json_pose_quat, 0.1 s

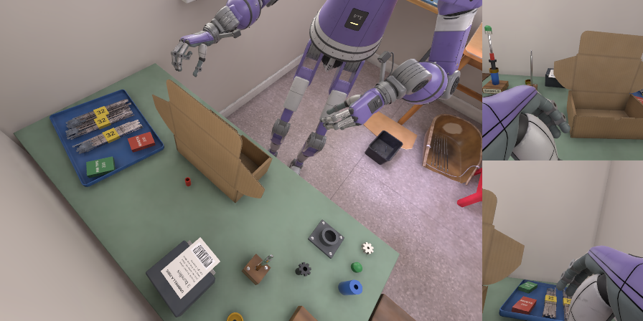R 379 -456 154, 67 1 -74, 60 -60 54, 47, tips 15 16 124, 24 78 125, 6 79 125, -10 40 65. L 396 23 188, -1 -64 -77, -99 11 -9, 38, tips 15 -21 124, 24 -73 125, 7 -74 125, -10 -41 65. Base. Camera 956 -88 686, -52 -11 -85, -38 92 11
{"right": {"position": [0.379, -0.456, 0.154], "rotation": [0.157, 0.832, 0.421, 0.324], "gripper": 0.047, "thumb": [0.015, 0.016, 0.124], "index": [0.024, 0.078, 0.125], "middle": [0.006, 0.079, 0.125], "ring": [-0.010, 0.040, 0.065]}, "left": {"position": [0.396, 0.023, 0.188], "rotation": [0.225, 0.615, -0.711, 0.255], "gripper": 0.038, "thumb": [0.015, -0.021, 0.124], "index": [0.024, -0.073, 0.125], "middle": [0.007, -0.074, 0.125], "ring": [-0.010, -0.041, 0.065]}, "base": [0.000, 0.000, 0.000]}

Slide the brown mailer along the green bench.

{"right": {"position": [0.416, -0.450, 0.131], "rotation": [0.200, 0.836, 0.458, 0.226], "gripper": 0.052, "thumb": [0.015, 0.013, 0.124], "index": [0.023, 0.080, 0.125], "middle": [0.006, 0.080, 0.125], "ring": [-0.010, 0.040, 0.066]}, "left": {"position": [0.359, -0.001, 0.162], "rotation": [0.186, 0.608, -0.750, 0.183], "gripper": 0.041, "thumb": [0.015, -0.018, 0.124], "index": [0.024, -0.076, 0.125], "middle": [0.007, -0.075, 0.125], "ring": [-0.010, -0.041, 0.066]}}
